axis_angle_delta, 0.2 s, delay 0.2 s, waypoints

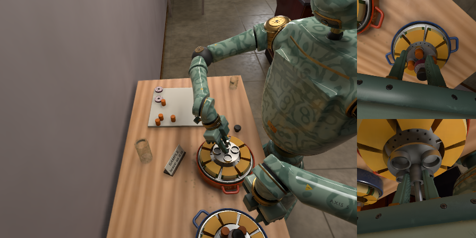R 369 24 134, -33 35 -88, -72 -69 0, 23. L 420 301 227, 0 0 -100, -3 100 0, 36. Base. Camera 648 454 867, -15 -65 -75, -95 30 -7

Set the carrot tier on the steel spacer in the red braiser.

right position: 0.0 0.0 -0.1; rotation: 0.08 -0.88 -0.46 0.1; gripper: 1.4
left position: 0.0 0.0 0.0; rotation: -0.13 -0.99 -0.01 0.5
base: 0.0 0.0 0.0
